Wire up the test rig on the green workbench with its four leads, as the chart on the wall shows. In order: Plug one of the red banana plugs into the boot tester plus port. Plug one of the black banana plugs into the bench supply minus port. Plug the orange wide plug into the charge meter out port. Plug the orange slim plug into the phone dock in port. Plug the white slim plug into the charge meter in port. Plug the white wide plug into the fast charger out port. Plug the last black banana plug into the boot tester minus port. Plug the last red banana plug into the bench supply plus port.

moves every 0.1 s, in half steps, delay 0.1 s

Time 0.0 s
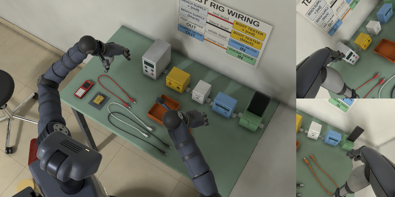C559 R534820409500600500581500558096t515488623i521606624m504606625r487607622l472604602e545797324 L456813482500600500419500442096t515512623i521394624m504394625r487393622l472396602e379820461

hold
B504500496
B516500486
B531499472
R513506502 L514504504 B544498459
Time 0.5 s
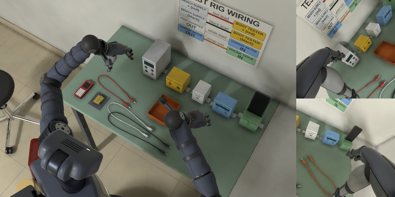C559 R538819408501600500583499556096t515488623i521606624m504606625r487607622l472604602e547797323 L462812483501600500417501444096t515512623i521394624m504394625r487393622l472396602e384820463

B553498451
B558497448
L501498497 B558497447
B553498451
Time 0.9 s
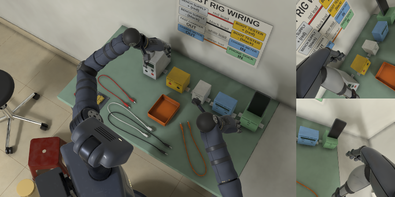C559 R570821402500600500590500543096t515488623i521606624m504606625r487607622l472604602e564797317 L507814488500600500410500457096t515512623i521394624m504394625r487393622l472396602e421820478

B544498461
B531499471
B516499486
R488494500 L486496499 B504500500
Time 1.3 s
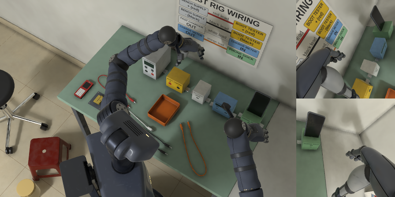C559 R592821395499600500594501533096t515488623i521606624m504606625r487607622l472604602e577797310 L538814487499600500406499467096t515512623i521394624m504394625r487393622l472396602e456820488

L484496500 B499500509
B499500517
B500500525
R506504503 L505502501 B500500533
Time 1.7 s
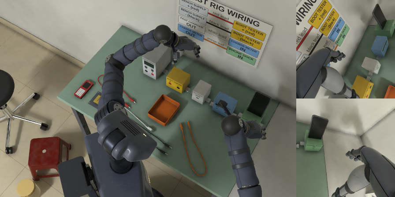C559 R588820399500600500593500536096t515488623i521606624m504606625r487607622l472604602e579797313 L531813489500600500407500464096t515512623i521394624m504394625r487393622l472396602e454820488

B500500540
L494498501 B500500547
B500500553
B500500559
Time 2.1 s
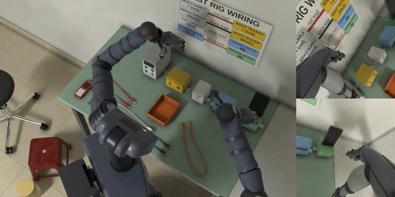C559 R582820415500600500588500548096t515488623i521606624m504606625r487607622l472604602e582797327 L514813497500600500412500452096t515512623i521394624m504394625r487393622l472396602e438820486

R501500502 B500500565
L500500500 B500500570
B500500574
B500500578
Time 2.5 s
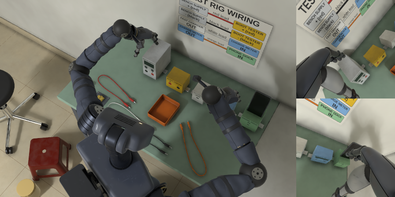C559 R567821438500600500577500564096t515488623i521606624m504606625r487607622l472604602e584797350 L484813505500600500423500436096t515512623i521394624m504394625r487393622l472396602e412820479

L497500499 B500500581
B500500583
R500500500 B500500584
B500500585
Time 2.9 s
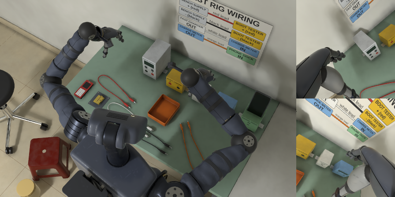C559 R542820461500600500559500581096t515488623i521606624m504606625r487607622l472604602e580797379 L445813506500600500441500419096t515512623i521394624m504394625r487393622l472396602e382820464

B500500585
B500500584
B500500582
B500500580
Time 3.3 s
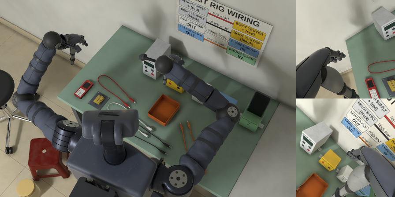C559 R511820477500600500537500593096t515488623i521606624m504606625r487607622l472604602e569797408 L406813497500600500463500407096t515512623i521394624m504394625r487393622l472396602e356820440

B500500577
B500500572
B500500567
B500500562
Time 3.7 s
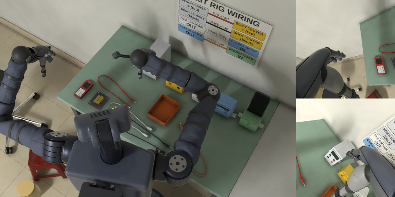C559 R481820485500600500515500599096t515488623i521606624m504606625r487607622l472604602e552797432 L375813481500600500484500401096t515512623i521394624m504394625r487393622l472396602e338820414

B500500557
R502500499 B500500551
L503498501 B500500544
R504500500 B500500536
